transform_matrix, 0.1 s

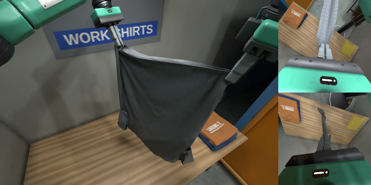R 404 -211 1582, 11 14 -98, -81 59 -1, 3. L 639 109 1577, -30 -39 -87, -81 59 1, 4. Base. Head 3 40. Camera 142 3 1743, 76 4 -65, 5 -100 0
right matrix: -0.577 -0.810 0.107 0.404 -0.798 0.587 0.136 -0.211 -0.173 -0.007 -0.985 1.582; gripper: 0.003
left matrix: -0.509 -0.806 -0.302 0.639 -0.705 0.592 -0.391 0.109 0.494 0.014 -0.870 1.577; gripper: 0.004
base: 0.000 0.000 0.000
head: 0.050 0.701

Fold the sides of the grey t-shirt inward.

right matrix: -0.577 -0.810 0.108 0.403 -0.798 0.587 0.136 -0.211 -0.174 -0.008 -0.985 1.582; gripper: 0.006
left matrix: -0.510 -0.806 -0.301 0.639 -0.705 0.592 -0.391 0.110 0.493 0.013 -0.870 1.578; gripper: 0.000
base: 0.000 0.000 -0.001
